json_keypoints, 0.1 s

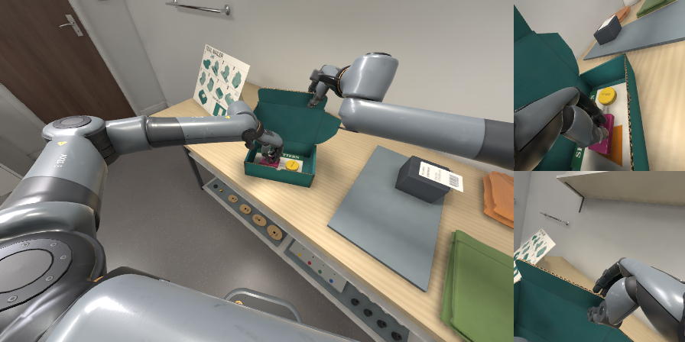R 669 -25 1069, 38 34 -86, 92 -1 40, 26, tips 17 20 124, 25 62 125, 6 62 125, -14 62 121. L 592 76 847, 1 0 -100, -51 86 0, 6, tips 17 -36 124, 25 -58 125, 6 -58 125, -14 -59 121. Base. Camera 123 18 1318, 64 16 -76, 24 -97 0
{"right": {"points": [623.5, -65.2, 1172.9, 647.6, -24.3, 1060.3, 689.9, -25.0, 1078.5], "thumb": [17.2, 19.7, 123.7], "index": [24.9, 62.0, 124.7], "middle": [5.6, 62.3, 124.6], "ring": [-13.9, 62.3, 121.2]}, "left": {"points": [591.6, 75.1, 967.3, 585.6, 87.0, 847.3, 599.0, 64.4, 847.3], "thumb": [16.7, -35.6, 123.9], "index": [24.5, -58.5, 124.8], "middle": [5.6, -58.3, 124.9], "ring": [-13.6, -58.7, 121.1]}, "base": [0.0, 0.0, 0.000]}

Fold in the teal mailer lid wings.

{"right": {"points": [623.9, -65.2, 1169.3, 650.9, -24.1, 1057.9, 689.1, -24.7, 1074.7], "thumb": [17.3, 19.5, 123.7], "index": [24.9, 57.1, 124.7], "middle": [5.6, 57.3, 124.6], "ring": [-13.9, 56.3, 121.2]}, "left": {"points": [592.3, 77.6, 955.3, 584.4, 90.5, 835.4, 599.6, 65.0, 835.3], "thumb": [15.9, -32.2, 124.8], "index": [24.5, -58.8, 125.4], "ring": [-13.7, -59.0, 120.8]}, "base": [0.1, 0.0, 0.000]}
